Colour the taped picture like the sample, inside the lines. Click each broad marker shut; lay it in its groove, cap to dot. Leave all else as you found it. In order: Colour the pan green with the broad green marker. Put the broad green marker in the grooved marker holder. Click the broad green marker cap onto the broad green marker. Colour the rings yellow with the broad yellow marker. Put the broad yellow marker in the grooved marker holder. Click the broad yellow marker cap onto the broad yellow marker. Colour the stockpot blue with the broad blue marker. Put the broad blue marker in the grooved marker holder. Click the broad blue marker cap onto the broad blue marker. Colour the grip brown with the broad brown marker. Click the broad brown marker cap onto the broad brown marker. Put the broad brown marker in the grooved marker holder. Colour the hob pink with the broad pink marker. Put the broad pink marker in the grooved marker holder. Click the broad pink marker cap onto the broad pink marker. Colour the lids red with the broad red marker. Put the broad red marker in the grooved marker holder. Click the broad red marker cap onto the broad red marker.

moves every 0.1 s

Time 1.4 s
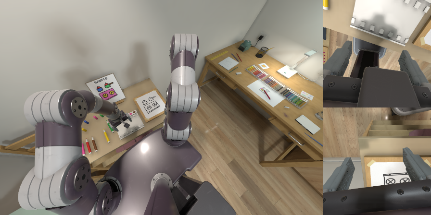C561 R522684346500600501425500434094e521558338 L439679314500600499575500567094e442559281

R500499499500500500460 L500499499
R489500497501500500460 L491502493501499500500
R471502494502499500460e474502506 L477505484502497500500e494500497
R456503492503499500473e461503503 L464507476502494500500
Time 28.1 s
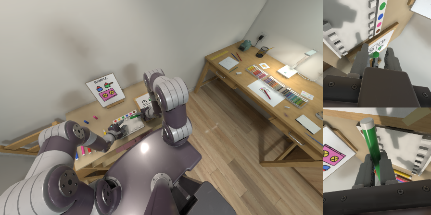C561 R454699343428567521527554421015e492592336 L430692323514562577469429563034e424588271

R485501488483529490500 L439509500485493515500
R486501488484531491500 L439507499483494515500
R485500488485532493500 L440506498482495514500
R484500487486532495500 L440506497481495513500
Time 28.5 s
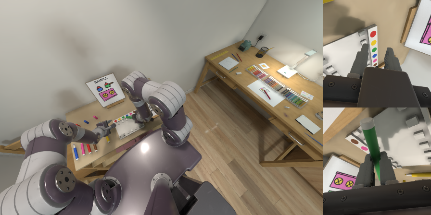C561 R447700338449581530492530405015e476584321 L405696323495579561477439576034e418584271

R483500487486533496500 L439505496480495513500
R483501488486533496500 L439504495478496513500
R483502487486533496500 L439503493475496513500
R482505486486533498500 L439503492473496514500
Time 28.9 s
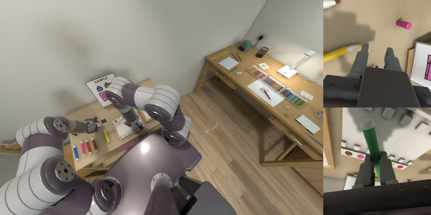C561 R439701332470590532448513416015e466580309 L379699321477591533482462591034e413586273

R483508485487532499500 L440501491472495514500e493530511
R485510486489529499500 L445499491473495513500e488531518
R488510488491525500500 L454499492477496511500e487531519
R493507493495515501500 L473500494485498507500e493522512
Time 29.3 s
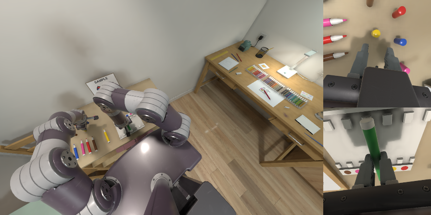C561 R432705326484595526417501444015e457583306 L356701317461592497481495598034e409598279

R499501497498505501500 Le498509506
hold
R502498500
L501499500500500501500
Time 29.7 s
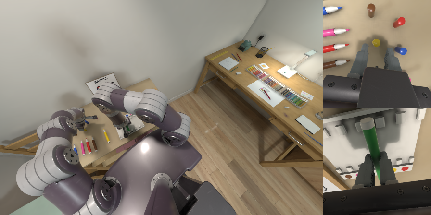C561 R431705325484596525415499448015e456583306 L354700317459591492481500598034e408600281

hold
R501500501
R502500502
hold
